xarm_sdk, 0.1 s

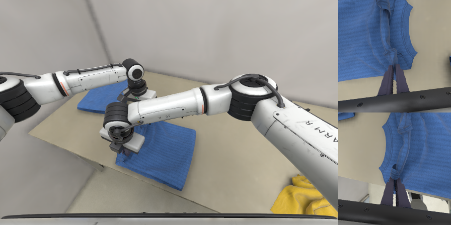R 348 174 881, 7 20 -98, -34 -92 -21, 7. L 526 112 881, -2 -5 -100, 35 94 -5, 8. Base. Head 0 50. Camera 147 0 1371, 64 0 -77, 0 -100 0
right.set_servo_cartesian([348.4, 174.3, 880.8, -167.6, 0.2, -20.3])
right.set_gripper_position(45)
left.set_servo_cartesian([526.0, 112.1, 881.4, -177.0, -0.1, 159.7])
left.set_gripper_position(55)
base.move(0.0, 0.0, 0.0)
head.move(0.1, 50.0)

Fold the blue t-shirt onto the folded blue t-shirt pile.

right.set_servo_cartesian([352.2, 185.0, 856.7, -165.9, -0.2, -20.3])
right.set_gripper_position(35)
left.set_servo_cartesian([530.0, 123.2, 857.4, -176.5, -0.1, 159.8])
left.set_gripper_position(27)
